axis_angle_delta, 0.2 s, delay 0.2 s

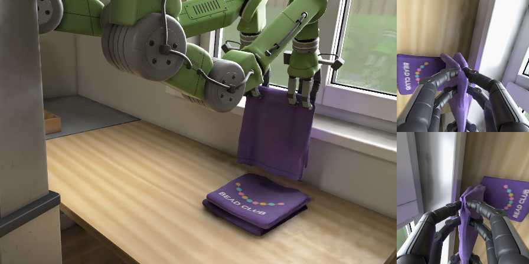R 553 -374 285, 37 -5 -93, -92 14 -38, 4, tips 17 -7 146, 18 13 146, -18 12 147, -18 -8 146. L 573 -235 284, 36 -5 -93, 92 -14 37, 1, tips 20 5 146, 18 -12 145, -18 -9 146, -18 9 146. Base. Camera -444 -533 513, 86 39 -32, 43 -90 7

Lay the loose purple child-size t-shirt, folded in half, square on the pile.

right position: 1.3 -3.1 -0.4; rotation: -0.06 -0.26 -0.96 6.1; gripper: 0.0; thumb: 0.1 2.9 -1.9; index: 0.0 -4.0 -2.6; middle: 0.0 -4.3 -3.0; ring: 0.0 4.0 -3.0
left position: 2.7 -3.2 -0.5; rotation: -0.14 -0.32 -0.94 6.1; gripper: 0.0; thumb: -0.2 -2.8 -2.0; index: 0.0 4.0 -2.7; middle: 0.0 4.1 -3.0; ring: 0.0 -4.0 -2.9
base: 0.0 0.0 0.0
